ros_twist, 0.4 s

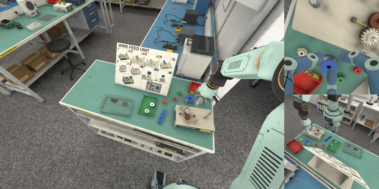R 496 16 939, 1 1 -100, -1 100 1, 29, tips 0 -23 147, 19 11 146, -19 12 146. Base. Camera 41 232 1525, 55 18 -82, 31 -95 0

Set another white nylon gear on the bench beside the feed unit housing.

twist: {linear: {x: -0.136, y: 0.098, z: 0.023}, angular: {x: 0.01, y: 0.01, z: 0.25}}
gripper: {position: 0.030}
thumb: {thumb_x: 0.000, thumb_y: 0.000, thumb_z: 0.000}
index: {index_x: 0.000, index_y: 0.000, index_z: 0.000}
middle: {middle_x: 0.000, middle_y: 0.000, middle_z: 0.000}
cmd_vel: {linear: {x: 0.000, y: 0.000}, angular: {z: 0.000}}
